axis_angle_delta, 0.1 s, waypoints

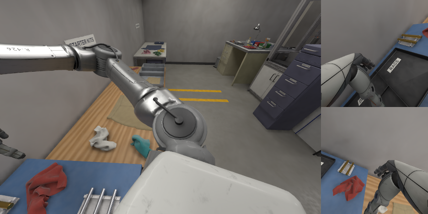R 560 -73 348, 0 0 -100, 100 0 0, 104, tips 9 -10 133, 25 112 135, 7 113 135, -11 113 131. L 538 409 192, 0 0 -100, -100 0 0, 104, tips 9 10 133, 25 -112 135, 6 -113 135, -11 -113 131. Base. Head -70 40. Camera 88 -81 640, 26 -72 -64, -94 -34 1

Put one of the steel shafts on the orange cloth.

right position: -0.3 0.1 0.1; rotation: -0.39 -0.92 -0.12 0.2
left position: -0.2 0.1 0.1; rotation: -0.23 -0.96 -0.14 0.2
base: -4.9 3.4 3.0
